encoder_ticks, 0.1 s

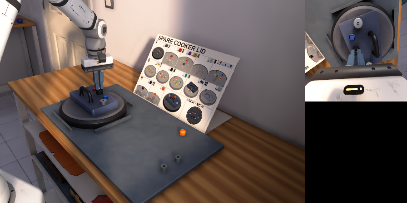R joints -7 32 96 1 51 131, 614 71 117, 0 1 -100, -83 56 1, 7. Torso joints 502. Base. Camera -113 -517 557, 79 38 -48, 45 -89 3
1967,2414,3144,2055,2634,3537,7,502,0,0,2048

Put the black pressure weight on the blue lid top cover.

1967,2416,3145,2054,2630,3537,0,502,0,0,2048
